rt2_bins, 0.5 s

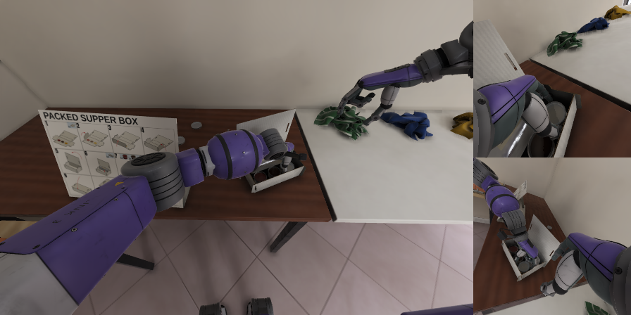R 495 -364 1071, -6 14 -99, 65 76 7, 36, tips 15 12 124, 15 82 125, 6 43 74, -10 40 66. L 508 -237 841, -13 -24 -96, -88 48 0, 38, tips 15 -10 124, 15 -83 125, 6 -43 74, -10 -40 65. Base. Head -5 50. Camera 155 -7 1330, 64 -6 -77, -9 -100 0

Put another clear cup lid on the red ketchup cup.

0 128 128 128 128 128 128 160 128 128 128 128 128 128 128 128 128 128 128 128 124 146 181 128 127 119 153 128 128 128 128 128 128 128 128 128 128 128 128 128 128 128 128 128
